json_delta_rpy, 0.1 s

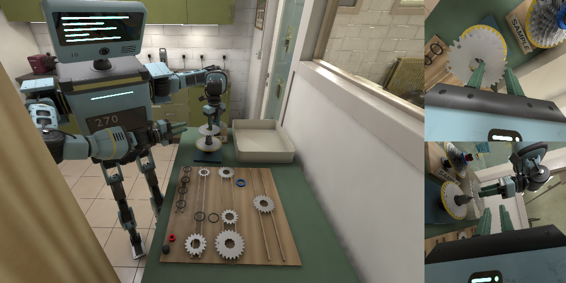R 289 245 226, -2 100 0, 0 0 100, 19. L 280 422 174, 0 1 -100, -12 99 1, 42. Base. Camera 1044 -98 688, -69 46 -55, 55 84 1

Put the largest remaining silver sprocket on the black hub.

{"right": {"position": {"x": 0.1, "y": 6.4, "z": -9.2}}, "left": {"grip": 0.30}}
